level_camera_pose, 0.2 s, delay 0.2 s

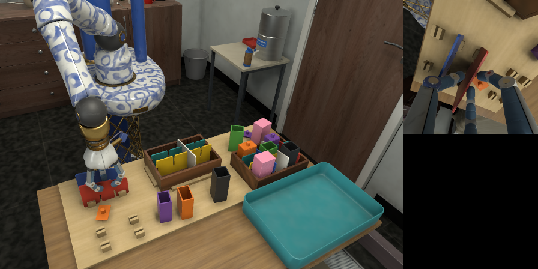R -248 670 618, 0 100 1, 47 1 -88, 28, tips 0 -22 146, 19 11 147, -19 11 146. Base. Camera 758, 3 61 79, 100 -6 0
R438668405500600501547501412028t500500500i500500500m500500500 B500500500

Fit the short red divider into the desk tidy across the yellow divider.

R438668405500600500547500412018t500505500i496497500m504498500
